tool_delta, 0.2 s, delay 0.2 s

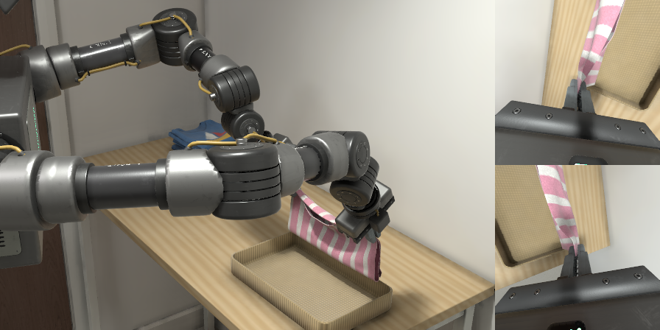R 242 681 1198, 29 81 51, 67 -55 49, 4. L 99 681 1397, 53 82 21, -67 56 -49, 4. Base. Camera 867, 0 41 91, 100 0 0

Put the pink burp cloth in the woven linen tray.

R500489526499500500502 L491510524500500500502 B500500500
